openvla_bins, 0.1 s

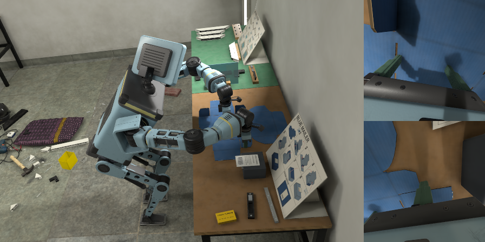R 350 135 1835, 13 77 62, -2 63 -78, 0. L 276 -6 2049, 13 77 62, -2 63 -78, 109. Base. Camera 1326, -12 -77 -63

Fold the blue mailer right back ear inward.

129 132 131 128 128 128 1 128 128 128 128 128 128 254 128 128 128
